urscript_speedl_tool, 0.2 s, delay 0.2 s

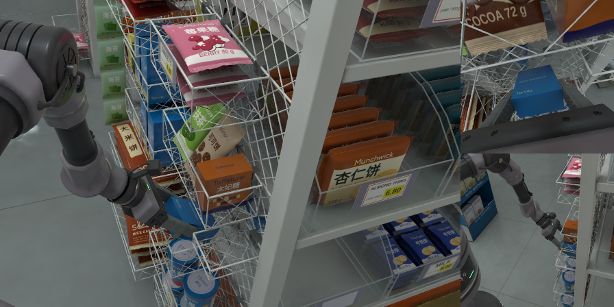R -33 798 714, 64 72 28, 41 0 -91, 81. Camera 1045, 6 65 76, 100 -9 0

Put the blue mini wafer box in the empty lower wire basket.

speedl(in_tool([-0.060, -0.001, 0.103, 0.00, -0.28, 0.03]), a=5)
rq_move(73)
